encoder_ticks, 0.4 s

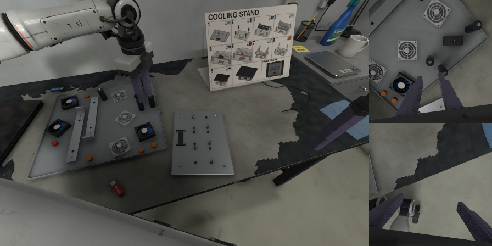R joints -26 132 28 116 -57 71 -140, 392 -295 168, 0 0 -100, 0 -100 0, 128. L joints 93 45 -91 87 -88 92 -52, 519 262 92, 0 1 -100, 100 -7 0, 37. Torso joints 206. Base. Head 15 52. Camera 143 19 468, 60 16 -78, 25 -97 0
1751,3551,2365,3362,1396,2853,451,128,3109,2561,1012,3038,1048,3090,1458,37,206,0,0,2048,2213,2635

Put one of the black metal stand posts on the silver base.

1750,3550,2364,3363,1395,2851,451,128,3119,2588,995,3007,1055,3084,1640,37,206,0,0,2048,2212,2635
